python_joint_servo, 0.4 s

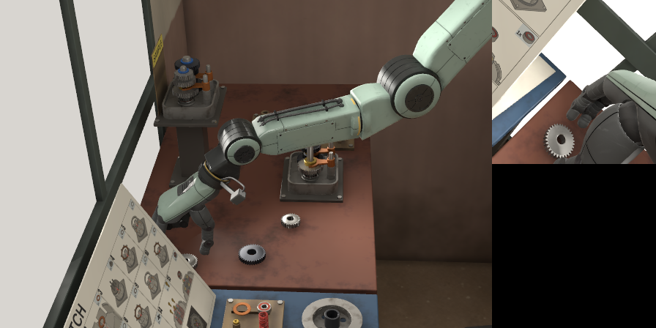R joints -41 38 49 -8 -51 13, 644 480 39, 0 0 -100, 86 51 0, 57, tips 19 18 149, 31 94 150, 8 94 150, -13 48 80. Torso joints 757. Base. Camera -75 1550 1079, 39 -74 -55, -90 -44 -5
arm.servo_j([-0.708, 0.656, 0.863, -0.140, -0.886, 0.231])
arm.gripper.move(0.057)
arm.move_thumb(0.019, 0.018, 0.149)
arm.move_index(0.031, 0.094, 0.150)
arm.move_middle(0.008, 0.094, 0.150)
arm.move_ring(-0.013, 0.048, 0.080)
torso.move(0.757)
base.move(0.000, 0.000, 0.000)

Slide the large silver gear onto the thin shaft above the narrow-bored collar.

arm.servo_j([-0.717, 0.678, 0.762, -0.157, -0.809, 0.258])
arm.move_thumb(0.019, 0.019, 0.149)
arm.move_index(0.030, 0.093, 0.150)
arm.move_ring(-0.013, 0.048, 0.079)
